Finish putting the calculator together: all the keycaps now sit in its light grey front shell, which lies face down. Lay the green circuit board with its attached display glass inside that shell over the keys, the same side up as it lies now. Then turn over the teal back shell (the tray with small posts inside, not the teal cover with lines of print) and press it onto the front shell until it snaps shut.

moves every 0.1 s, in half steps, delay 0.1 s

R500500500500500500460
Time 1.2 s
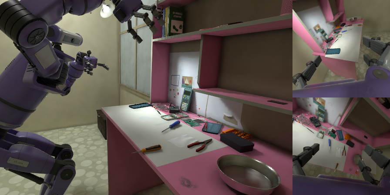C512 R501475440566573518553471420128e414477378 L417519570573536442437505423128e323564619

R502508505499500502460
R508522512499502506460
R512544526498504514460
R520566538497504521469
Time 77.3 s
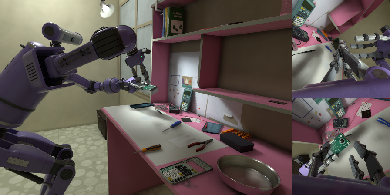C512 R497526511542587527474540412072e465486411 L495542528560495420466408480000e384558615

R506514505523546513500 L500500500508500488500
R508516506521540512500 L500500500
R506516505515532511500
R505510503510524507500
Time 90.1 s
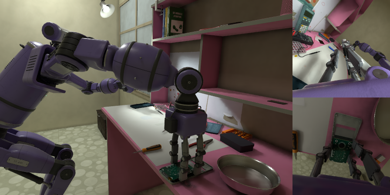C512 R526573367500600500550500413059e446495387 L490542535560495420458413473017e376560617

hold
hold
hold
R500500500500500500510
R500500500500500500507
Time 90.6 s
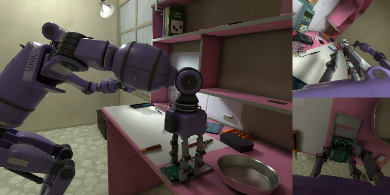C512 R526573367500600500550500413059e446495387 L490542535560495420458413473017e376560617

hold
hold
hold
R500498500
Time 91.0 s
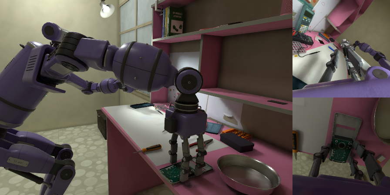C512 R526573367500600500550500413066e446495387 L490542535560495420458413473017e376560617

R500496500
R498492499
R498486499500500500514
R498478499
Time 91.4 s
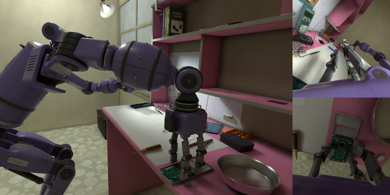C512 R526573367500600500550500413066e445495386 L490542535560495420458413473017e376560617

R497470501
R497466501
R496464500
R498470499
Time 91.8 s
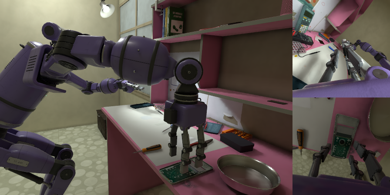C512 R525566367500600500549500413075e444493385 L490542535560495420458413474017e376560617

R497480501
R498490499
hold
hold
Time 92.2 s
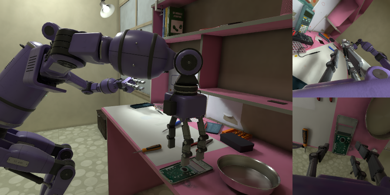C512 R525561367500600500550500413080e442493385 L490542535560495420458413474017e376560617

hold
hold
hold
hold
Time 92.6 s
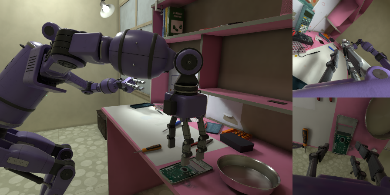C512 R525561367500600500550500413080e443493385 L490542535560495420458413473017e376560617

hold
hold
hold
hold
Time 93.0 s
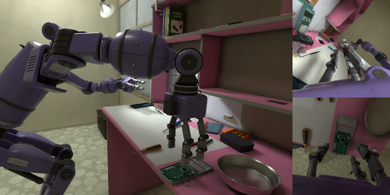C512 R525561367500600500550500413080e443493385 L490542535560495420458413473017e376560617

hold
hold
hold
hold
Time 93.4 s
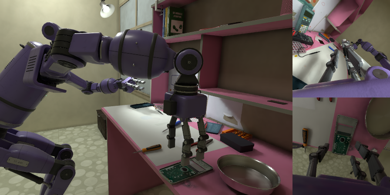C512 R525561367500600500550500413080e443493385 L490542535560495420458413473017e376560617

hold
hold
hold
hold
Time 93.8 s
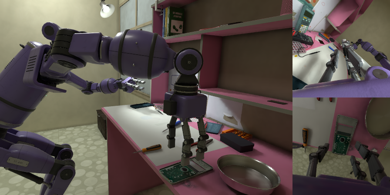C512 R525561367500600500550500413080e443493385 L490542535560495420458413473017e376560617

hold
hold
R501494516497496497470
R503488537497490492500
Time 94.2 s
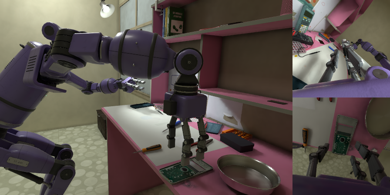C512 R525561367500600500550500413080e443493385 L490542535560495420458413473017e376560617

R504480563495484487500e468496479
R506474582494478484500
R508470596493474481500
R507472598493474481500
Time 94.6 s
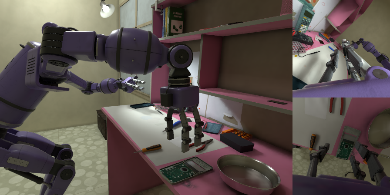C512 R526557380510599496559491420073e436491381 L490542535560495420458413474017e377561617

R508478601495474482500
R513486601494474484500
R517496601493474486500
R519506601494474489500
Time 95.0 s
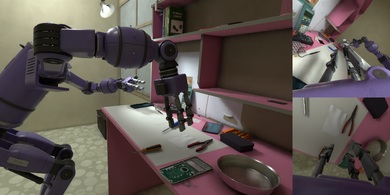C512 R528552400523597494570479432050e433490380 L490542535560495420458413474017e377560617

R521510602493474490500
R520508604492474488500
R520510604492474488500
R519510601492474488500
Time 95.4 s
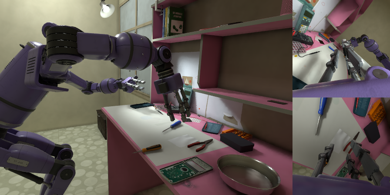C512 R533554425535593494581467451050e440490384 L490542535560495420458413473017e377560617

R521510602494474489500
R520508604494474489500
R518508603492474488500e549510542
R520510600492474488500e548508544
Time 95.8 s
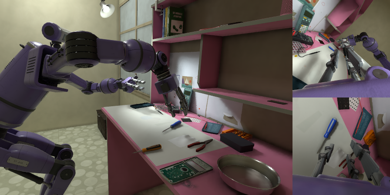C512 R537556448544590496585457470050e451493391 L490542535560495420458413473017e376560617

R523512592492476488500e545508545
R522518581493480490500
R526522567494484493500
R527526556494486493500
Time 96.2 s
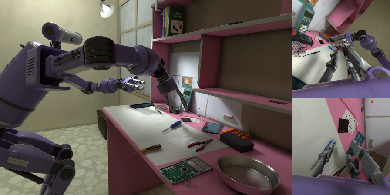C512 R542558469552586499585448488050e461495401 L490542535560495420458413473017e376560617

R527526550494486493500
R525526545494488493500
R520520533496492494500
R513512524500494496500
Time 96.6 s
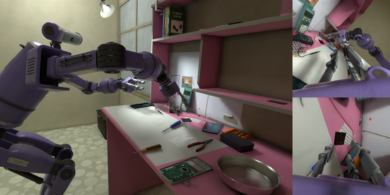C512 R548564481556583501583444500050e468499410 L490542535560495420458413473017e376560617

R506504511499496497500
hold
hold
hold
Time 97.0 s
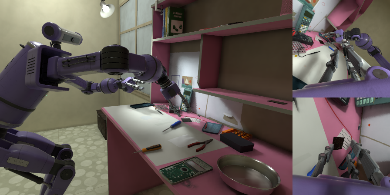C512 R550566484557582501582443503050e470500413 L490542535560495420458413473017e376560617

hold
R503506499
R503514497
R506518496
R507520494
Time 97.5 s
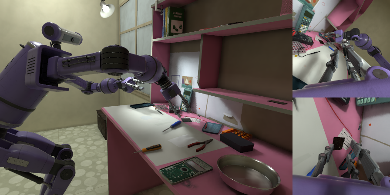C512 R550567484557582501582443503050e470501413 L490542535560495420458413473017e376560617

R508516497
R507510499
R505506498
R507506499
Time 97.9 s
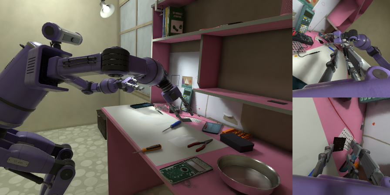C512 R552571483557582501582443503050e471502413 L490542535560495420458413473017e376560617

R511502496
R513502495500498500500
R517502492500496500500
R519502491500496500500
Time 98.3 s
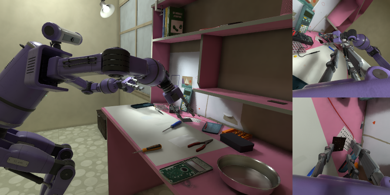C512 R554571482557582502582443503050e471502414 L490542535560495420458413473017e376560617

R520502490500496500500e500494500
R519502491500494500500
R520502490501494498500
R520502490501496498500
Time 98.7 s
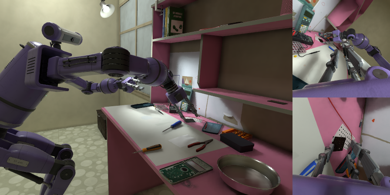C512 R558571480557582504582443506050e471502414 L490542535560495420458413473017e376560617

R518500489500496500500
R517500492500496500500
R507494494
R497486497501498498500
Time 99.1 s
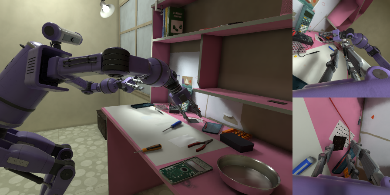C512 R562571478556582506582443509050e471502414 L490542535560495420458413473017e376560617

R486472498
R479462497
R481464498
R486476498
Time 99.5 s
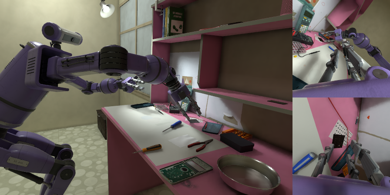C512 R560566477557582507581442509050e469500411 L490542535560495420458413473017e376560617

R492490498499500502500
hold
hold
R490492498 L499500502503500503540
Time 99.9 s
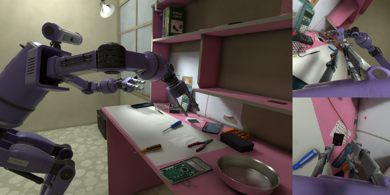C512 R558562477557582507581443510050e468499410 L490542535560495420458413474017e376560617

R475484493 L499502502507498508540
R459472490501500503500 L498502504511496514540
R448468489504502506540 L497504505514494517540
R447472495508506515540 L496504509517494521540
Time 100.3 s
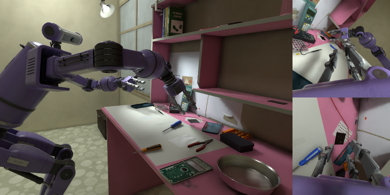C512 R554560476557582507582443510050e465497406 L490542535561500421462413470023e377553621

R451480506512510526540 L496506509517494521540
R458486516517510534540 L498506510517494521535
R460488519520512538540 L498506510518494524500
R461488522519512540531 L496504509519494522500
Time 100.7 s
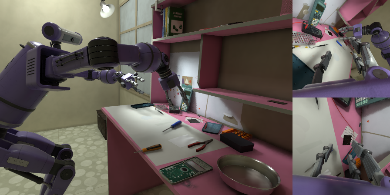C512 R541554476542590512590457499066e462495403 L489544537563521426479412457078e378530627

R461488522519512540500 L496504509519492522500
R461488522522514539500e508494512 L496506509516492523500
R461488522522514539500 L498504510517494521500
R461488522520512538500 L496506509519494522500
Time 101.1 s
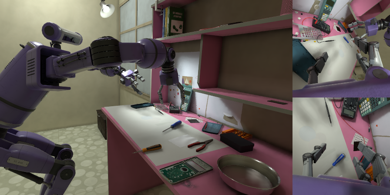C512 R533551481516596524598487485097e464494405 L488545539562541433496416445092e381510628

R463488523520512538500 L498504510518494524500
R464488521520512538500 L497504507516494523500
R462488520520512538500 L497504507517494521500
R461486522520512538500 L497506507519494522500
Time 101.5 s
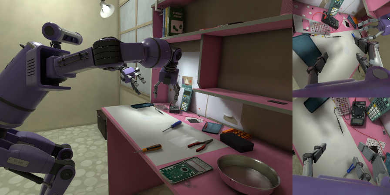C512 R524548486491592538595519476097e465495407 L487546541557559442512425435092e384500625

R462488520520514538500 L496504509519492522500
R462488520520514538500 L496504509517492521500
R462486520522512539500 L497504507517494521500
R464486521522512539500 L496504509519494522500
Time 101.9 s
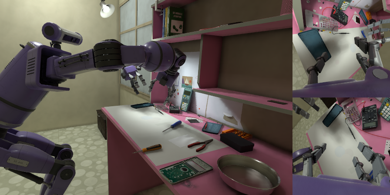C512 R515545491471579554583549472097e466497407 L486547543549574454527437427092e389493622

R464486521520512538500 L496506509517494521500
R462486520520512538500 L497506507517494521500
R462486520520514538500 L496506509516492523500
R464486521520514538500e491504487 L498510510517492521500
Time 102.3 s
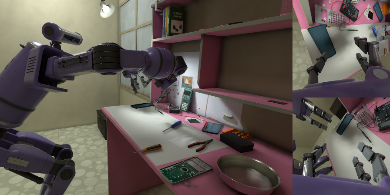C512 R507542495456559568562575475097e465500405 L485548545537587467540453421092e396489617

R464486521523512537500e491504487 L500516509517494521500
R464486521523512537500 L502522510519494522500e541486464
R465486519520512538500 L506528511519494522500e543486460
R463484523518512537500 L506528511517494521500
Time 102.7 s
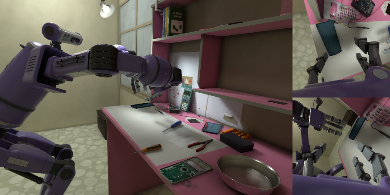C512 R499539500451533581535592484097e463501402 L485552547523595480551471419092e404485610

R458486529517512534500 L503530512517492521500
R454486538515510529500 L503530512517492521500
R455484545513508524500 L504526511516494518500
R463488538510506516500 L503520508511496514500
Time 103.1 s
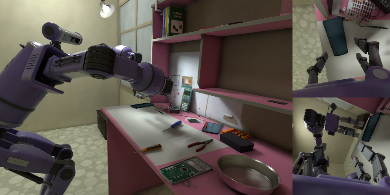C512 R490536507453509588509599495097e460502399 L486558550508599493558490419092e413485601

R473492525507504510500 L502512505507498508500
R487496514 L501506503505498504500
hold
R500500500
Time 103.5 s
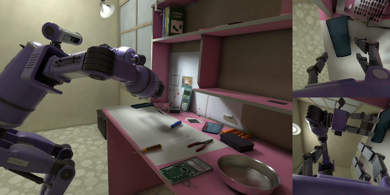C512 R484534513455500589500600500097e460503398 L487561551500600500561500420092e417486597

hold
L502500501500500500492
L504508502
L505518503500502500500
L511530505
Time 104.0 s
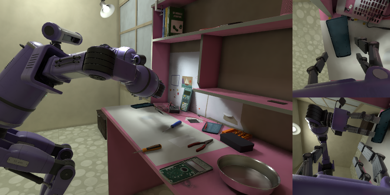C512 R484534513455500589500600500097e460503398 L487562551500600500561500421092e418486597

L513538506
L511540505500502500500
L509534504
L505526503
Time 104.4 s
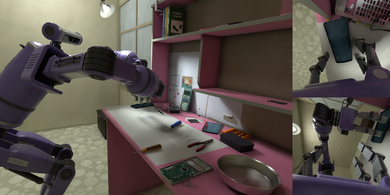C512 R484534513455500589500600500097e460503398 L489568552499600500560500420084e420491596

L500522500
L500516500
L500508500
L500504500
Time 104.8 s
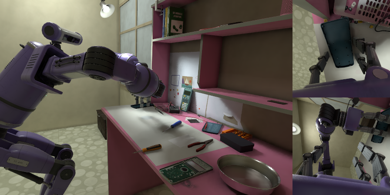C512 R484534513455500589500600500097e460503398 L490575553500600500559500420084e421494596

hold
hold
L500500500500500500493
hold
hold
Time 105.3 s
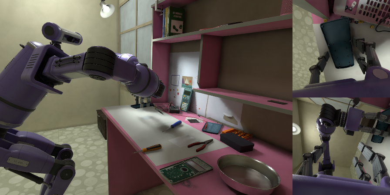C512 R484534513455500589500600500097e460503398 L490575553500600500559500420084e421494596

hold
hold
hold
L500500500500500500490
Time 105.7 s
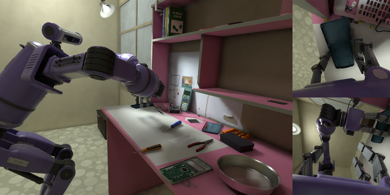C512 R484534513455500589500600500097e460503398 L490575553500600500559500420077e421494596

hold
hold
hold
L500500500500500500492
